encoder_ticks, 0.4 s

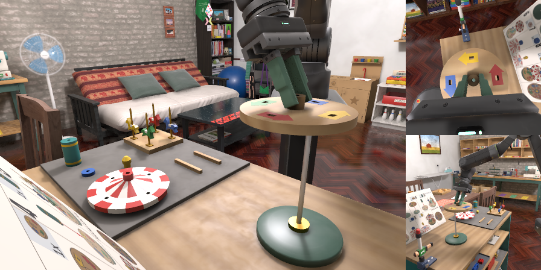R joints 9 43 68 30 59 102, 674 -56 238, 28 39 -87, 82 -58 1, 26. Torso joints 491. Base. Camera 1096 -72 325, -89 -29 -34, -30 95 -3
2151,2539,2817,2394,2719,3214,26,491,0,0,2048

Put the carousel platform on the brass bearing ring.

2122,2560,2791,2390,2709,3243,17,491,0,0,2048
